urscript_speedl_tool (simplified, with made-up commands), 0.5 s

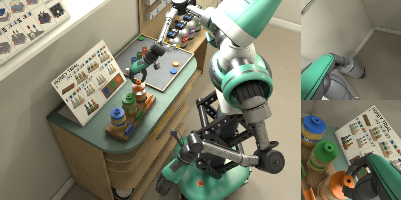R -71 1104 1129, -1 100 0, -99 -1 -13, 22, tips 16 28 124, 23 65 125, 6 65 125, -10 43 56, -22 42 51. L 71 1113 550, 1 100 -1, 79 0 61, 96, tips 15 12 123, 21 -106 124, 4 -106 125, -12 -107 122, -28 -104 102. Base. Camera 2083, 0 74 67, 100 1 0

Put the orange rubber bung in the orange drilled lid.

right: speedl(in_tool([-0.002, 0.000, 0.031, 0.00, 0.00, 0.00]), a=5)
right: rq_move(236)
right: set_thumb([0.000, 0.000, 0.000])
right: set_index([0.000, 0.000, 0.000])
right: set_middle([0.000, 0.000, 0.000])
right: set_ring([0.000, 0.000, 0.000])
right: set_little([0.000, 0.000, 0.000])
left: speedl(in_tool([0.000, 0.000, 0.000, 0.00, 0.00, 0.00]), a=5)
left: rq_move(0)
left: set_thumb([0.000, 0.000, 0.000])
left: set_index([0.000, 0.000, 0.000])
left: set_middle([0.000, 0.000, 0.000])
left: set_ring([0.000, 0.000, 0.000])
left: set_little([0.000, 0.000, 0.000])
set_base([0.000, 0.000, 0.000])
